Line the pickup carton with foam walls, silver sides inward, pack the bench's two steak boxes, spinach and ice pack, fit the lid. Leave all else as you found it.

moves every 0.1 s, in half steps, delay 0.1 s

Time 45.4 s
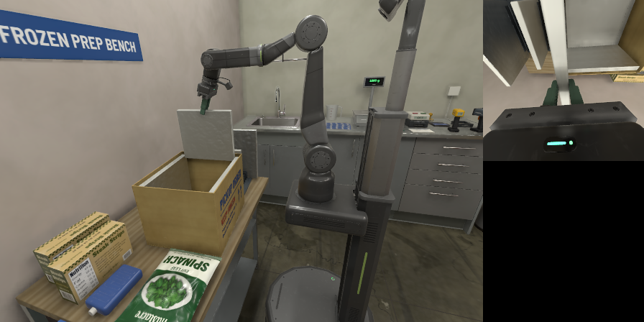C523 R455546506468593515475507403020e559477465

hold
hold
R502522499
R502546499
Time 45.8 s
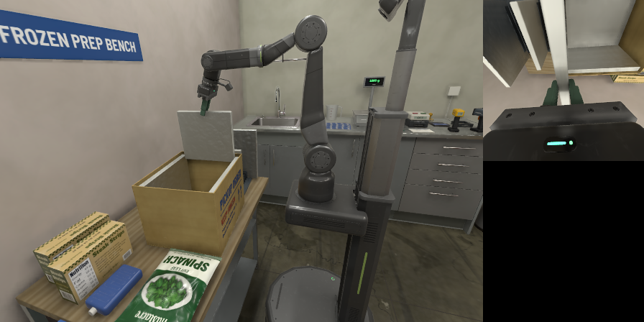C523 R455547506468593515475507403020e559477465

R500568500
R500580500
R502586499
R503586501
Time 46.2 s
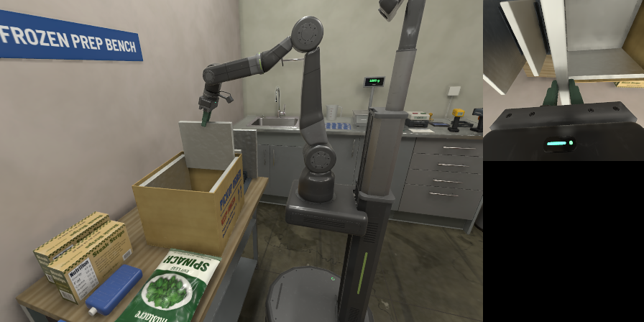C523 R455563506468593515475507403020e555478466

R503586501
R504586500
R504586500
R504586500
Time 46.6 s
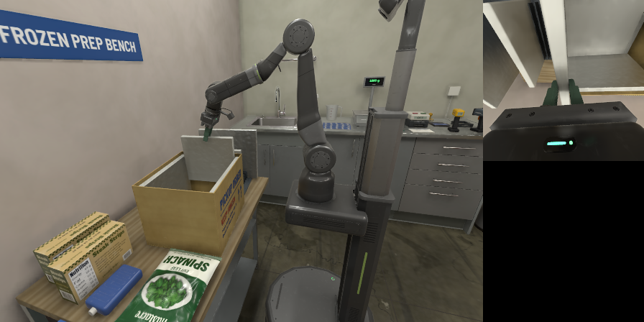C523 R455578507467593515475507403020e550479467

R504588500
R504584500
R504568500
R504550500
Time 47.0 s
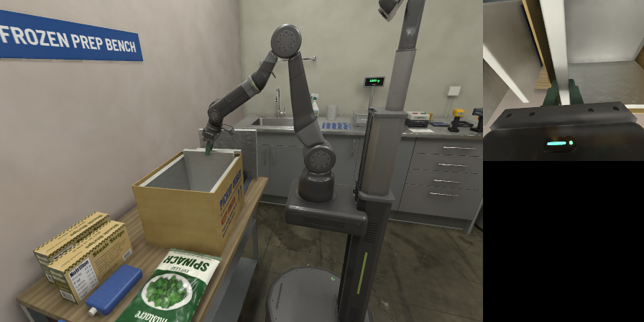C523 R455596507468593515475507403020e540482469

R503536498
R503528498
R504518500
R504508500
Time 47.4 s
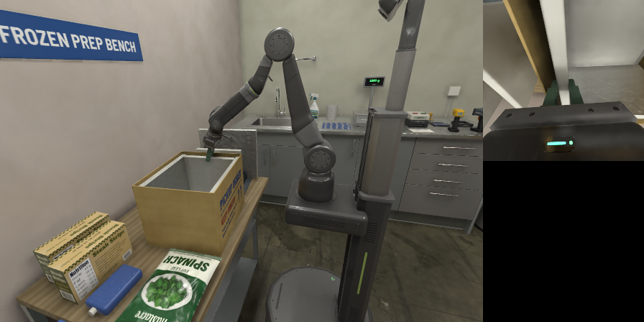C523 R455602506468593515475507403020e535484470

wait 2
R504502500499500498508
R504500500
hold
R504498500
R504490500
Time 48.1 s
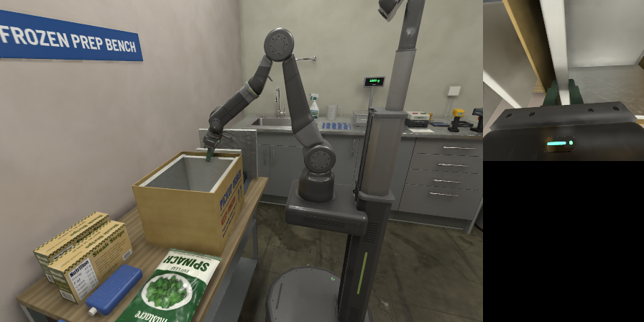C523 R455602506468594515475507403028e535484470

R503482501
R502484503
R503490505
hold
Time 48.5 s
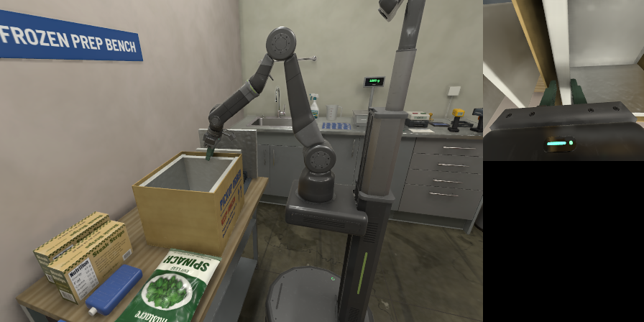C523 R455600507468594515475507403028e537483470

R501496502
R501488502
R501478502
R503466501
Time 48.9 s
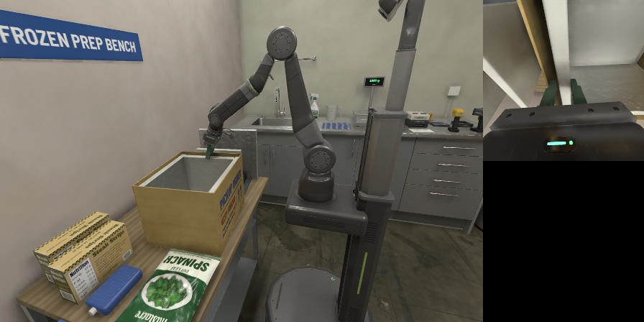C523 R455597507468594515475507403028e538483469

R502462499
R502470499
R502480499
R502490499
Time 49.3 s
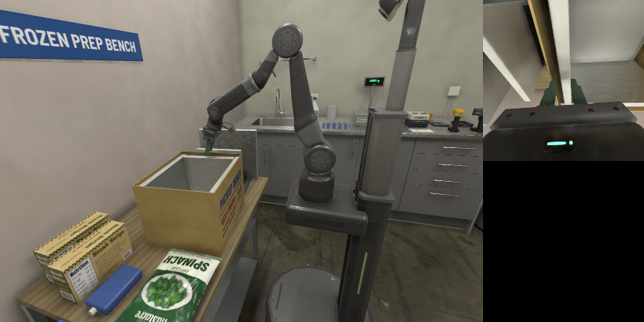C523 R455591507468594515475507403028e542482469

R502496499
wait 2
R503500501500500500540
R503500501500500500540
R502498499500500500540
R502498499500500500540
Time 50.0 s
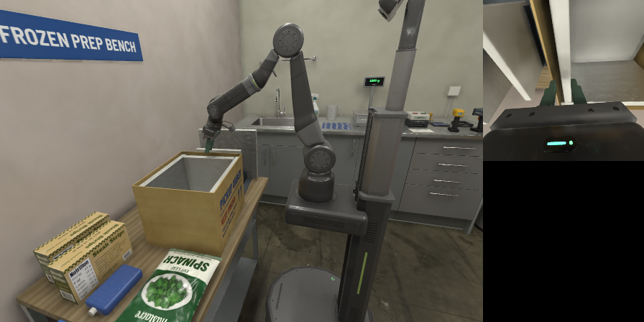C523 R456591507469594515475507403045e542481469

R500498500500500500533
hold
hold
hold
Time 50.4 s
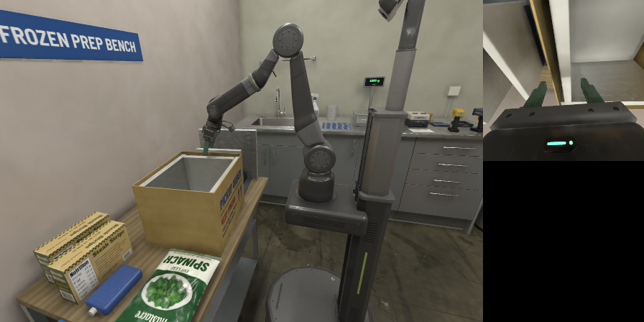C523 R455591507469594515475507403078e542481469

hold
hold
R505502504498500501500
R507504515492500502500
R506516517490500504500
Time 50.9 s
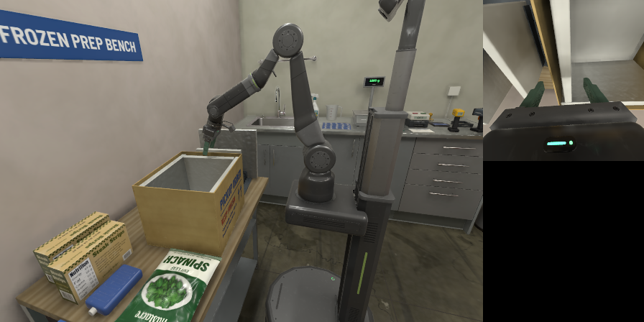C523 R456591508468594514475506403078e542481469

R504536514492500502500
R503544505
R503538501498500501500
R503524501
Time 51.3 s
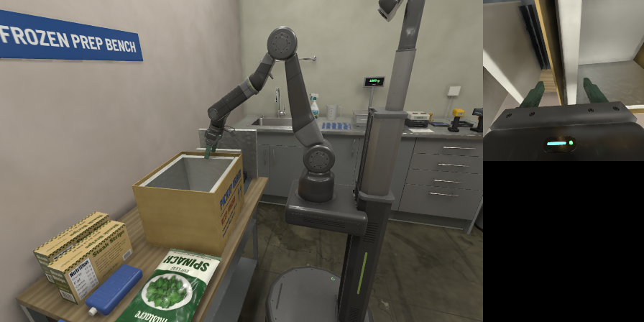C523 R456598511467594509475501403078e538483472

R503510501
hold
hold
hold
R502498499500500500460
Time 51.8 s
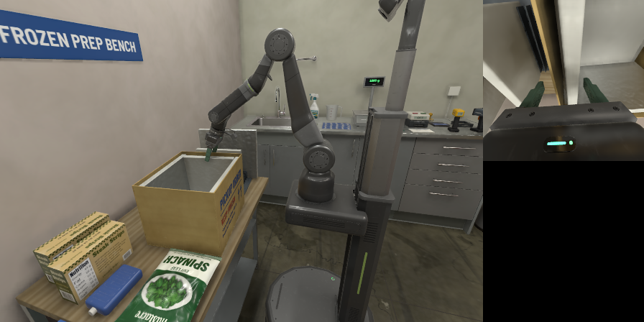C523 R456601511467594509475500403078e536484472

R502498499500500500460
R502498499500500500460
hold
R502500499500500500460
R502500499500500500474
hold
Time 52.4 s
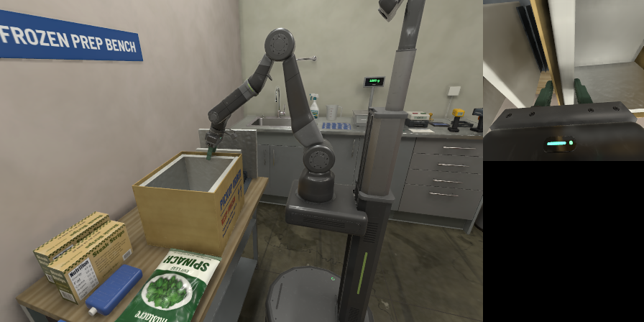C523 R456601511467594509475500403038e536484472

hold
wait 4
R500498500500500500509
hold
hold
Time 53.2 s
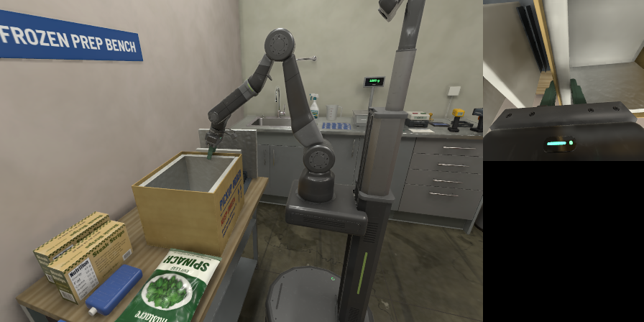C523 R456601511467594508475500403027e536484472

R502498499
hold
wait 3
R502480499
R502458499
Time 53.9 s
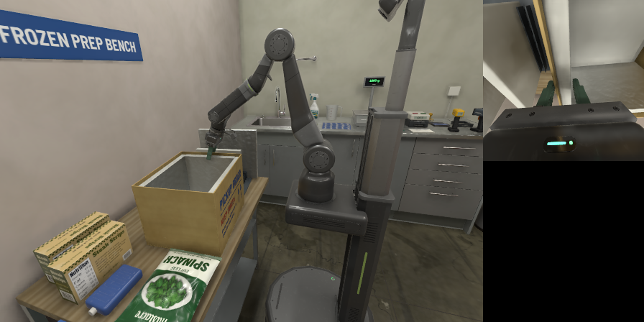C523 R456600511467594508475500403036e537483472

R502436499
R504422502
R509414515
R516416535
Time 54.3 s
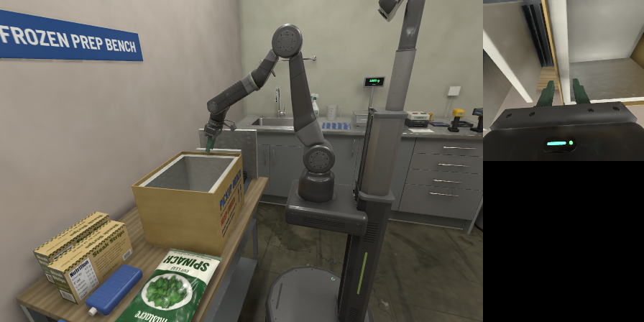C523 R456588511467594508475500403036e544481470

R527442563
R536472586
R538488589500502500500
R535490580
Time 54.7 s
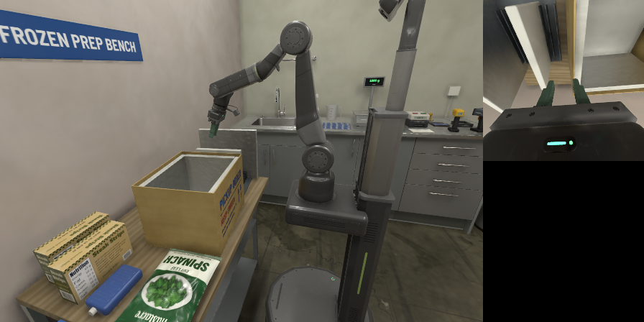C523 R462576523467594508475500403036e550480472

R529492562
R523494549
R516494535
R511496522
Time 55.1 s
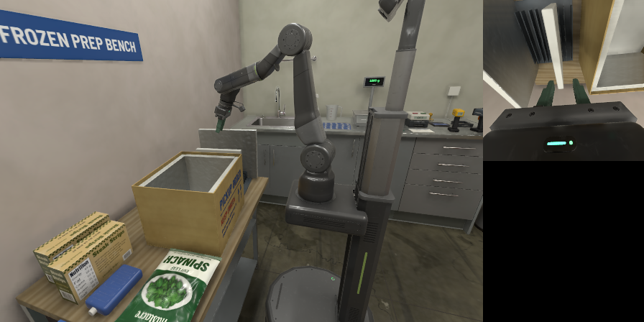C523 R468574539467594508475500403036e550480477

R505496509
R503498501
hold
hold
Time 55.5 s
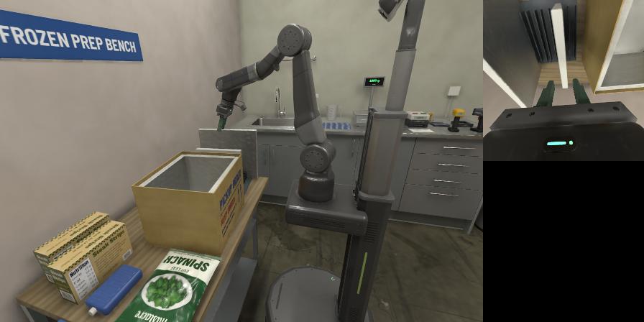C523 R469574541467594509475500403036e550480478

hold
R497516499500500500506
R492538502
R484564505
R478582506
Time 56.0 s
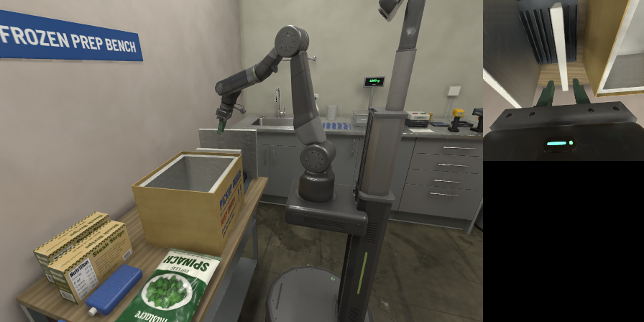C523 R467581542467594509475500403042e545482480

R480590505
R482584504
R489566502
R497548499
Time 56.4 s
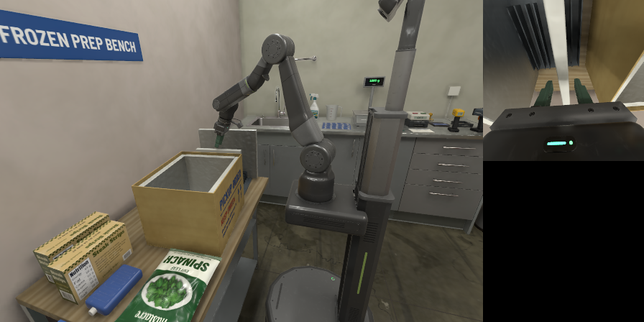C523 R463598543467594508475500403042e537486485

R502532499
R503522498
R503514498
R502504499
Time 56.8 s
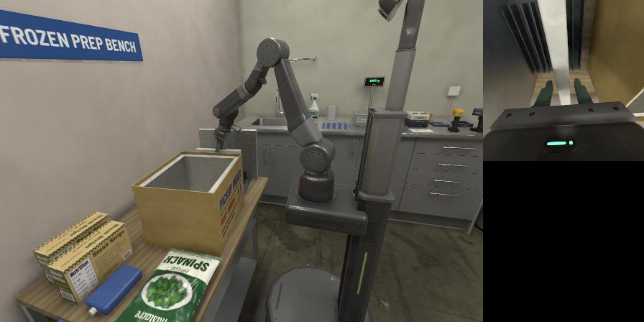C523 R463605543467594509475500403042e532488488

hold
hold
R503498498500500500477
hold
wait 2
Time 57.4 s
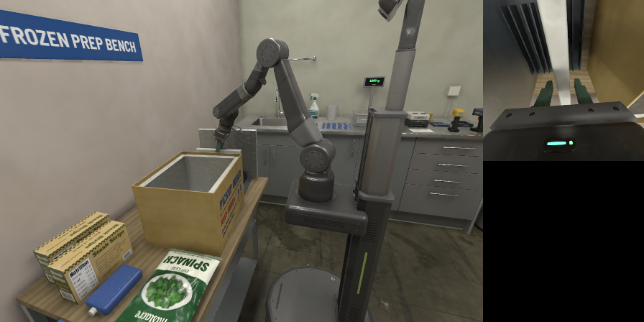C523 R463605543467594508475500403042e532489488

hold
hold
hold
hold
R501480497
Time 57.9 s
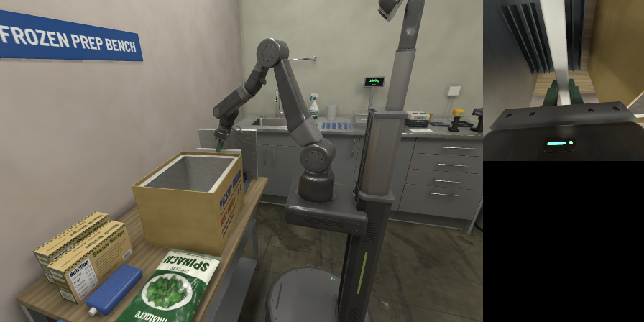C523 R463605543467594508475500403020e532489488

R501458497
R502430499
R502408499
R502396499
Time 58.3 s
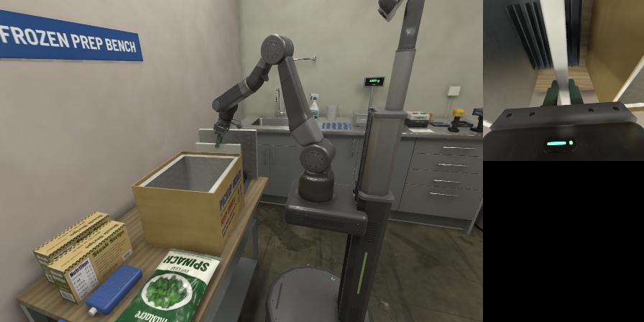C523 R463592543467594508475500403020e538485484

R502392499
R503392498
R503392498
R501392497
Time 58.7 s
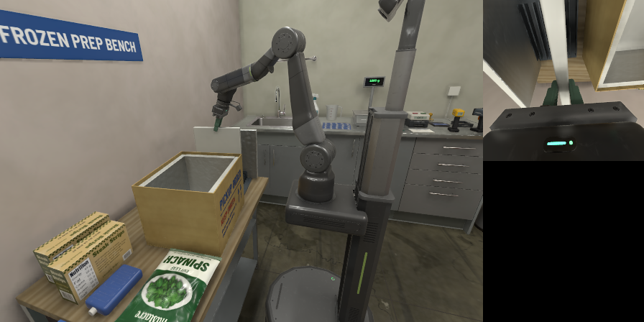C523 R463568543467594509475500403020e547481479

R501392497
R502392496
R501394495
R496400479
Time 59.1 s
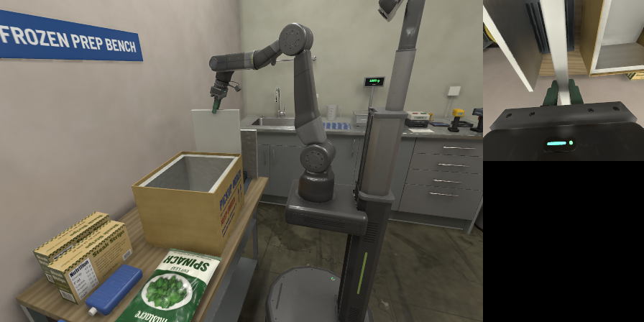C523 R463545542467594509475500403020e552480476

R492412456
R484438428
R478466406498500501500
R476488395
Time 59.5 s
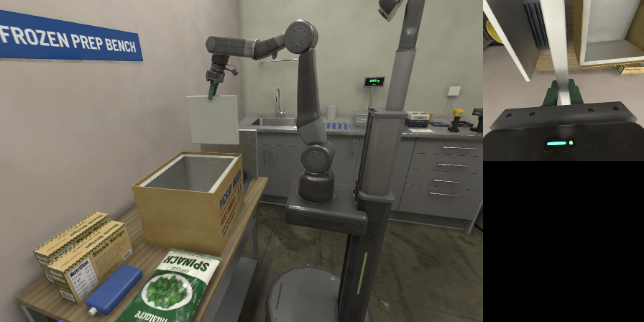C523 R461532531467594509475500403020e554479472

R476496395498500501500
R476500395
R476500395497500502500
R476502395496498500500
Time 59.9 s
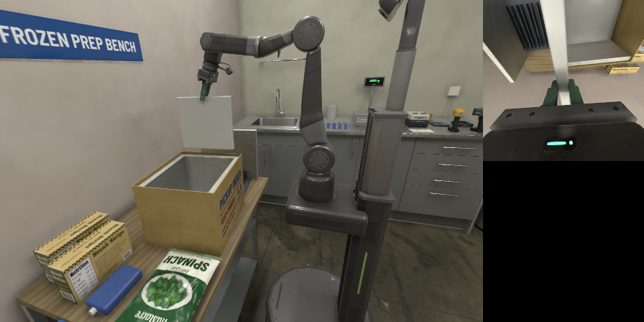C523 R454531506466594508474498403020e559477465

R476502395
R476500395
R476500395497500502500
R476500395
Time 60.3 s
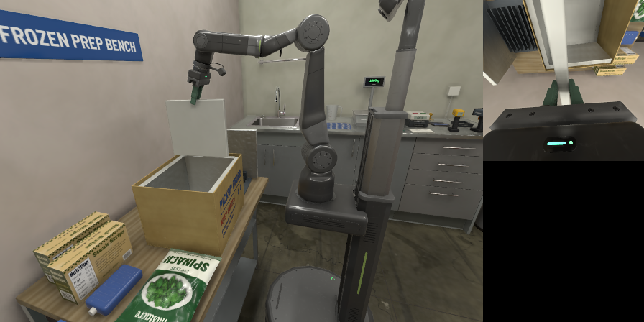C523 R449532486467594506475497403020e560477463

R477500397
R477500397
R474500396496500500500
R475502398
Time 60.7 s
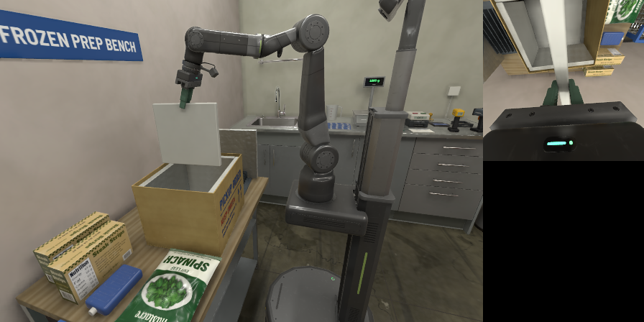C523 R443532460466594505474495403020e555478459

R477500401
R480500409498498501500
R482500420
R486500436
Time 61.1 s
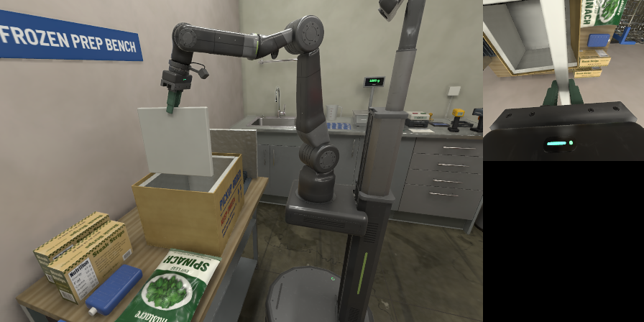C523 R439532442466594504475495403020e551479455

R489500448498500501500
R493498465
R495498477
R500498488498500501500
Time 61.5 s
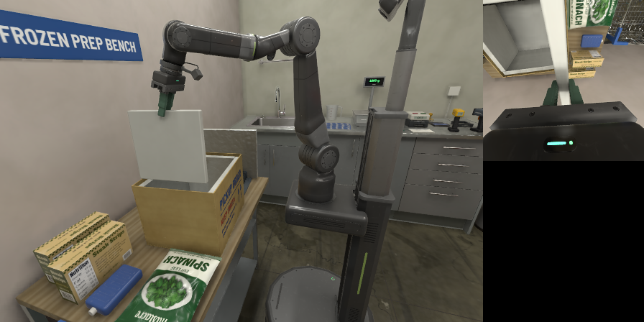C523 R436532431466594503475494403020e546481450

hold
hold
hold
hold
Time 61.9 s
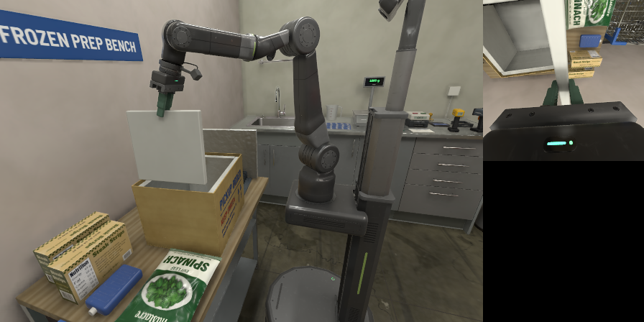C523 R436532431465594503475493403020e546481450

hold
hold
R503498505
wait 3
R501516502
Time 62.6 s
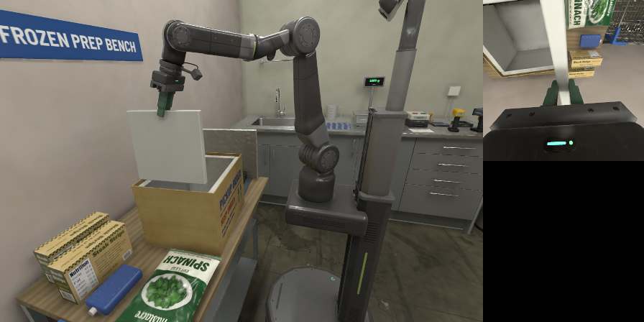C523 R436532431465594503475493403020e546481450

R500532500
R501538497
R501536495
R502534496
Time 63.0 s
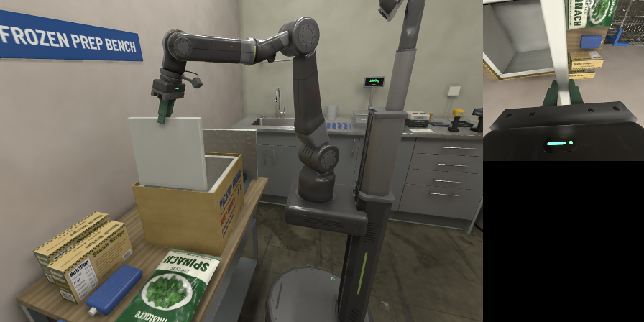C523 R436539431465594503475493403020e546481450

R502530499
R503526501
R504524502
R501516502
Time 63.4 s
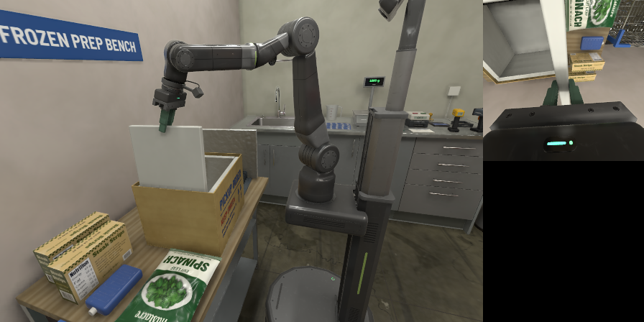C523 R436546430465594502475493403020e546481450

R501506502499500498500
hold
hold
R503522501
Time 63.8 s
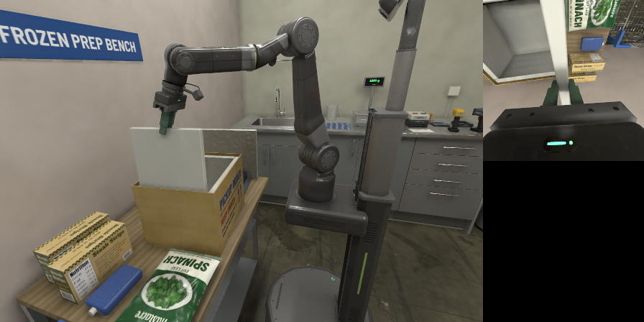C523 R435546430465594502475493403020e545481450

R503546501
R503568501
R503580501
R503586501
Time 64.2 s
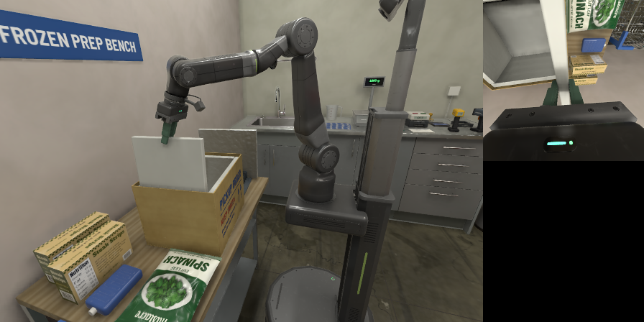C523 R435559430464593502475493403020e544482449

R503586501
R504586502
R504588502
R504588502
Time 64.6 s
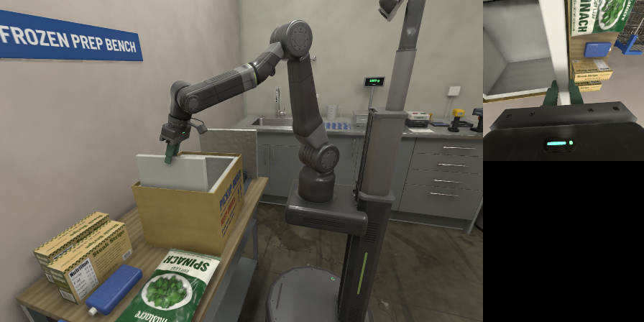C523 R435576430464593502475493403020e538484447

R504586500
R504586500
R505584501
R504568502
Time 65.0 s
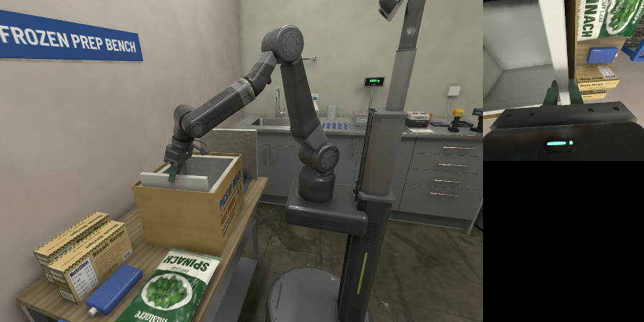C523 R435592430464593502475493403020e533486444

R504550502
R504536502
R504530502
R504518502
